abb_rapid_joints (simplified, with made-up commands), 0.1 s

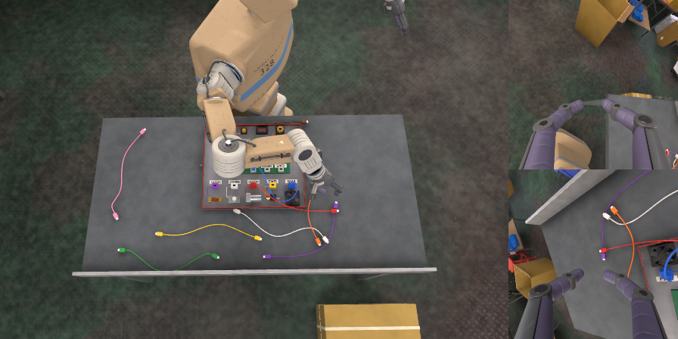R joints 125 49 -121 106 -61 -1 -44, 502 -337 203, 47 5 -88, -87 -14 -47, 28, tips 0 -22 146, 0 22 146. L joints 136 59 -112 121 -74 -4 -77, 464 351 282, 59 -2 -80, 53 -75 41, 27, tips 0 22 146, 0 -22 146. Torso joints 480. Base. Camera 461 -776 1437, -17 29 -94, 87 49 0
T_ROB_R: MoveAbsJ [125.4,49.0,-120.9,105.6,-61.2,-1.5,-43.5], v10, fine, tool0;
T_ROB_R: g_MoveTo 27.6;
T_ROB_R: Set_thumb [0.0,-22.4,145.8];
T_ROB_R: Set_index [0.0,21.8,146.2];
T_ROB_L: MoveAbsJ [135.5,58.7,-111.6,120.9,-73.8,-3.9,-77.5], v10, fine, tool0;
T_ROB_L: g_MoveTo 27.1;
T_ROB_L: Set_thumb [0.0,22.0,146.1];
T_ROB_L: Set_index [0.0,-21.7,146.4];
Set_torso [479.9];
Set_base [0.0,0.0,0.0];

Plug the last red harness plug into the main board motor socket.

T_ROB_R: MoveAbsJ [121.7,48.3,-120.1,102.4,-59.8,-1.3,-36.3], v150, fine, tool0;
T_ROB_R: g_MoveTo 28.0;
T_ROB_R: Set_thumb [0.0,-23.2,145.2];
T_ROB_R: Set_index [0.0,22.1,146.3];
T_ROB_L: MoveAbsJ [135.6,58.6,-111.6,120.9,-73.8,-3.8,-77.5], v10, fine, tool0;
T_ROB_L: g_MoveTo 26.8;
T_ROB_L: Set_thumb [0.0,21.8,146.1];
T_ROB_L: Set_index [0.0,-21.5,146.4];
Set_base [0.1,0.1,0.0];
